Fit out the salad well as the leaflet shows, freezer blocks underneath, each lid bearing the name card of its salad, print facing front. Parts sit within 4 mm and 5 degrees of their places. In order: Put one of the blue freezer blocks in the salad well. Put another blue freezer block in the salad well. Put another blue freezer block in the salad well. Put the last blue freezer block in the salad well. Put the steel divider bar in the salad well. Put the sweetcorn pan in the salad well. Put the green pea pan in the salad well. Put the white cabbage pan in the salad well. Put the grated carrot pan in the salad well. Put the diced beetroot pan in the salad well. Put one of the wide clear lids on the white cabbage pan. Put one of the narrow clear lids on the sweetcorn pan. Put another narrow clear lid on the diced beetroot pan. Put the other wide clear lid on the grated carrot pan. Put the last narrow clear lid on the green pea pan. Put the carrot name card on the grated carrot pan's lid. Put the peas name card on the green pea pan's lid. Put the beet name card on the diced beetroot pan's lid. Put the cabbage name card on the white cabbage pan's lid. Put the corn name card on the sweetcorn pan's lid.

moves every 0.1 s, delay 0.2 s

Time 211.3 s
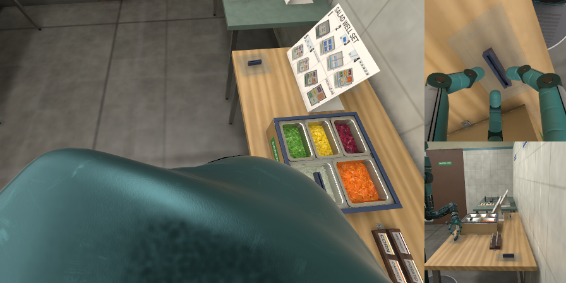C566 R578682224500600500443500582037t500473652i523513652m477513652e507645248

R500509500
R500503500
hold
hold
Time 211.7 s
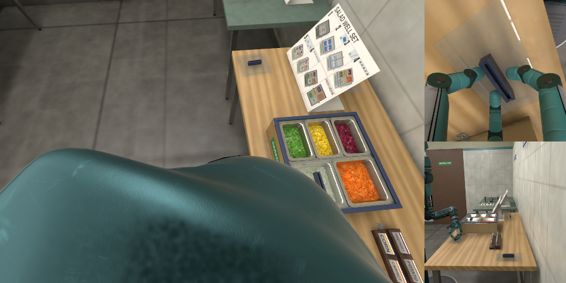C566 R578689224500600500443500582037t500473652i523513652m477513652e504645248

Rt500505500i496498500m504498500
Rt500510500i491495500m509495500
Rt500502499i496498499m504498499
Rt500501500i499500500m501500500
Rt500504500i501500500m503498500
Rt500504500i495497499m504498499
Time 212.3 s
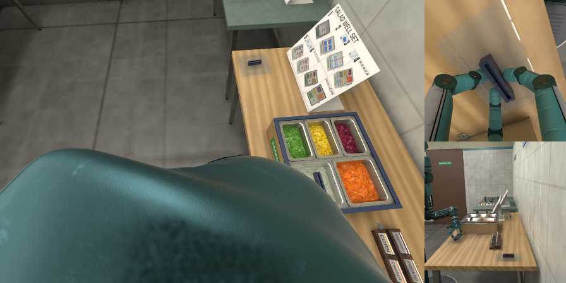C566 R578689224500600500443500582024t500480652i518511652m482510652e504645248

Rt500507497i489494495m510494495
Rt500506497i488493495m510494495
hold
hold
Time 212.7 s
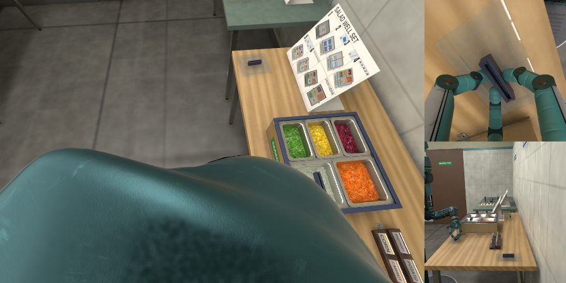C566 R578689224500600500443500582021t500482652i518510652m485509651e504645248

R500496500
R500489500t500504498i489493495m507496496
R503478500500499500500i488493494m507496496
R508466500500498500500t500505498m507496496
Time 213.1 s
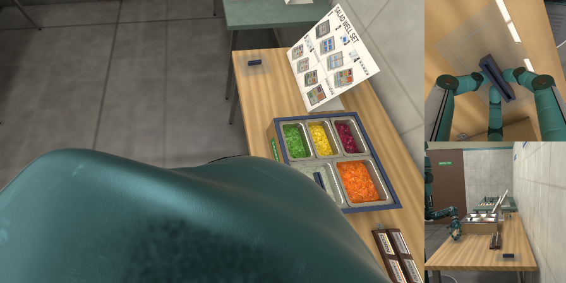C566 R578689224500600500443500582018t500484651i518510652m487507650e504645248

R514456499500497500500i487492494m508495496
R519451499500495500500t500506497i485492492m509495495
R522449499500494501500i485491492m510494495
R523448499500494501500
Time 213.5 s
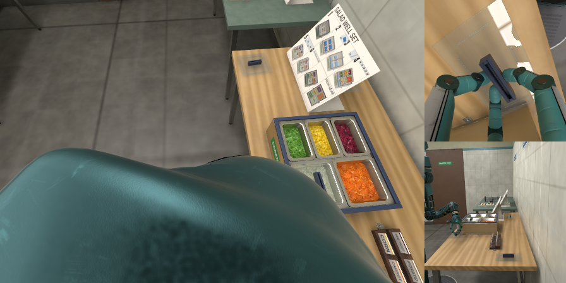C566 R581676223501600500442501581017t500485650i518510652m488507650e511645247

R525449502500494500500m509495495
R528452506500495500500
R532461515500497501500
R536474527
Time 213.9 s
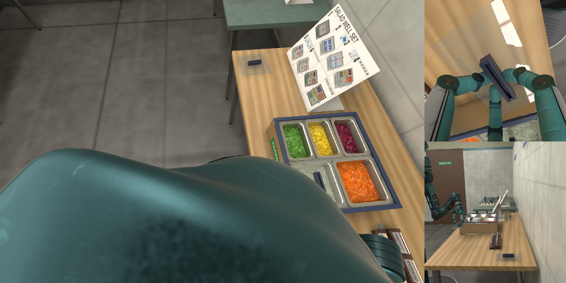C566 R590656223500600499435501576015t500486650i518510652m489507650e529642245

R536487538500500501500
R534496545500501501500
R529501548500502501500
R526502551500503500500
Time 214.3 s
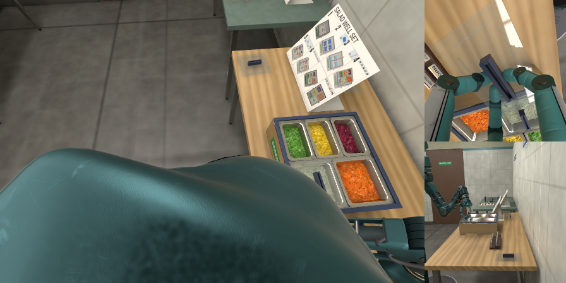C566 R604644233499600499433500574015t500486650i518510652m489507650e547634248

R522502552500503500500
R519502553
R515502555501502501500
R512501556501502501500
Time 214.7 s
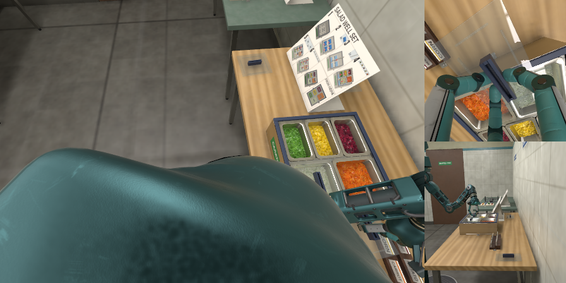C566 R615645253498600499436499577015t500486650i518510652m489507650e555629258

R508501556500502501500
R505501556500502500500
R501502556501502500500
R499501556501502500500
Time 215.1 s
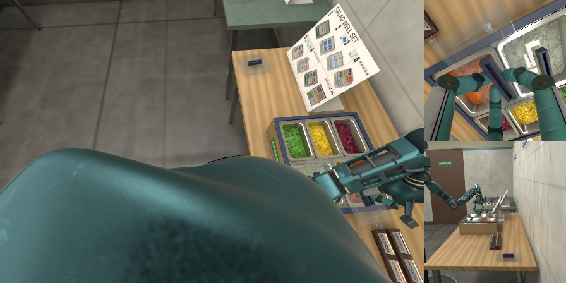C566 R620645276496600499438498578015t500486650i518510652m489507650e560623270

R496501556500502501500
R493501556500502501500
R490502556
R488503555501502500500
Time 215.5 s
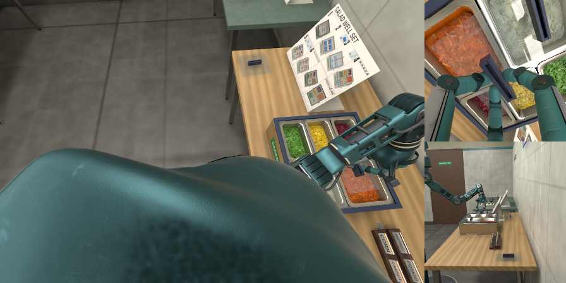C566 R620646299495600499440498580015t500486650i518510652m489507650e561615282

R487508550
R487515543501502501500
R490519531
R495519517
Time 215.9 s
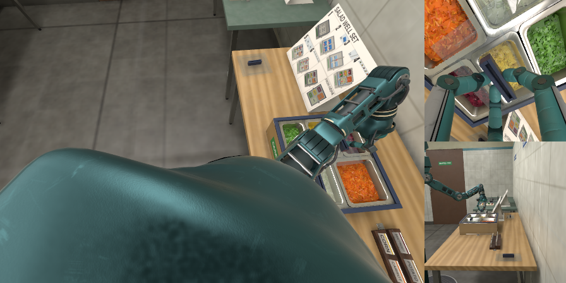C566 R616648321494600499442498581015t500486650i518510652m489507650e560607295

R498514506
hold
hold
hold
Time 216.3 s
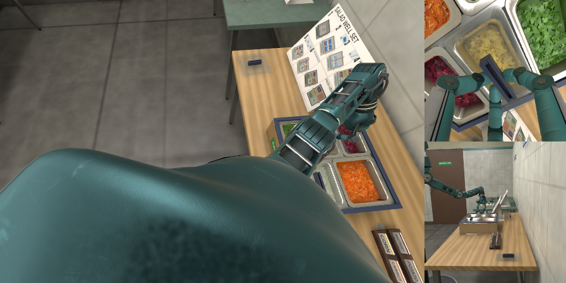C566 R613656330493600499443497582015t500486650i518510652m489507650e559603299

R500500500
hold
R501503500501500502500
R501505501502500505500
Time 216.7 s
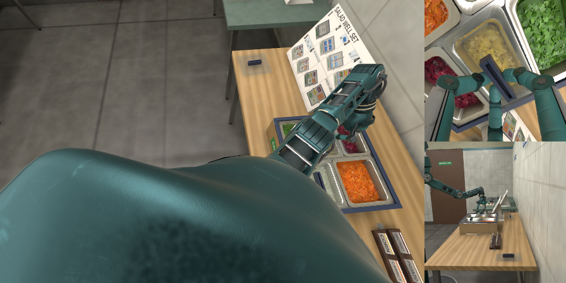C566 R613656330493600500443496582015t500486650i518510652m489507650e559603299

R501506501503501506500
R501506501503501506500
R501507500
R500507500501500501500
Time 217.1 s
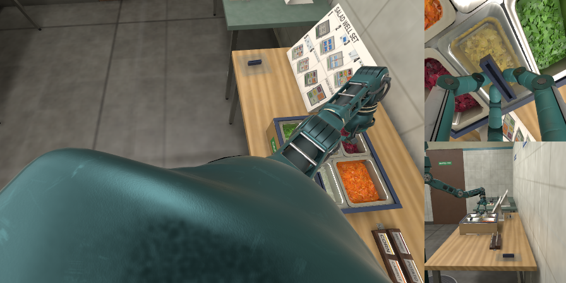C566 R613658331487599503444490582015t500486650i518510652m489507650e561601299

R500506500
R499505500
R500503500
R501503499500500499500
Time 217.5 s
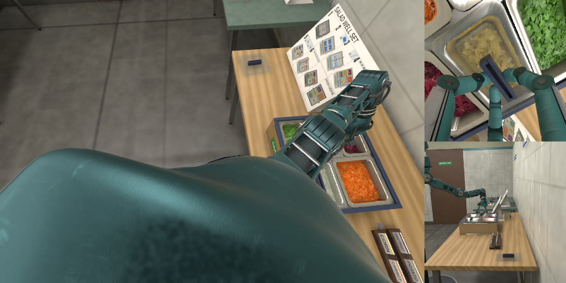C566 R613661331485599504444488582015t500486649i518511652m489506650e562599299

R502503498499500498500
R502502497498500497500
R501502498498500496500
R500502500498500496500
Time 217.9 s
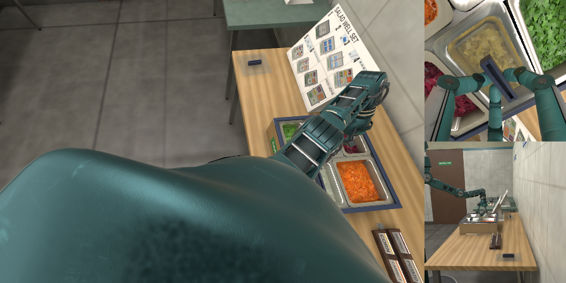C566 R614661330487599504444490582015t500487649i519511652m489506649e562600299

R499501501499500497500
R498501501499500498500
hold
hold
